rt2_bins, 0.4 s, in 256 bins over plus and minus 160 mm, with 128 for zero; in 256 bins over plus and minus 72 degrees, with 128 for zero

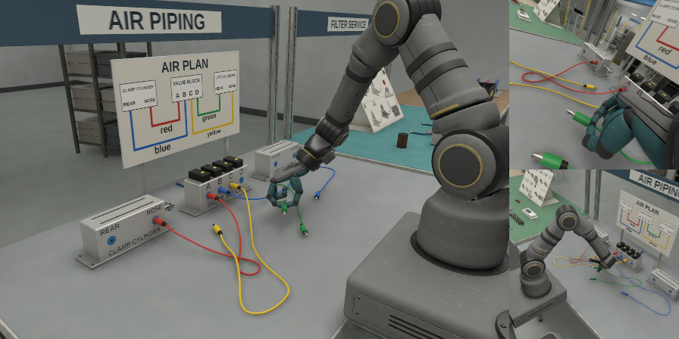R 435 -37 46, -17 28 -94, 86 51 -1, 0, tips 14 29 90, 16 46 91, 5 38 54. Base. Camera -11 650 450, 57 -74 -35, -79 -61 1

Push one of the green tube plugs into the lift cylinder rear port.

0 156 99 142 127 127 89 253 128 128 128 128 128 128 128 128 128 128 128 128
